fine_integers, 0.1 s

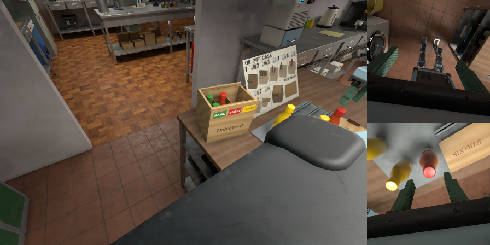R 164 -813 1094, -1 0 -100, -28 -96 1, 55. L 414 122 1383, 0 0 -100, 0 -100 0, 110. Base. Head -33 44. Camera 94 -45 1437, 60 -39 -69, -54 -84 0
16385,-81318,109397,31054,-4462,-109,5515,41389,12187,138314,31415,13,7,11000,0,0,0,-5752,7684

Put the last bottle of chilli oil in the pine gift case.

16385,-81318,109197,31054,-4462,-114,4615,41423,12174,138271,31418,12,0,11000,3,0,0,-5725,7665
